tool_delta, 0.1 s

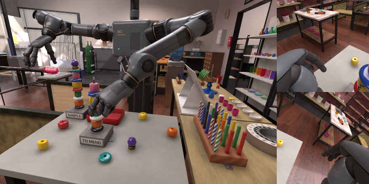R -473 94 729, 0 100 0, -43 0 -90, 96, tips 17 -13 122, 29 106 123, 6 107 125, -18 107 121. L -123 225 466, -38 87 32, 55 -7 83, 36, tips 17 -11 123, 27 -81 125, 6 -44 75, -13 -40 66. Camera 401, 1 31 95, 100 -3 0

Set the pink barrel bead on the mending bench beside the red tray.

R500500500500500500500 L542516468492500509501t500500500i501501500m500500499r500500501
